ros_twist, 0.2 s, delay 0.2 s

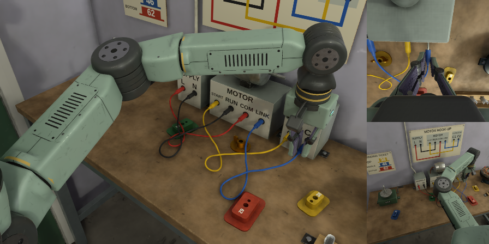R 831 -50 65, 10 3 -99, 30 -95 0, 11. Base. Camera 332 -355 549, 42 67 -61, 83 -55 -3

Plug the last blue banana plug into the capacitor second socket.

twist: {linear: {x: 0.030, y: 0.009, z: -0.001}, angular: {x: 0.00, y: 0.00, z: 0.00}}
gripper: {position: 0.000}
cmd_vel: {linear: {x: 0.000, y: 0.000}, angular: {z: 0.00}}
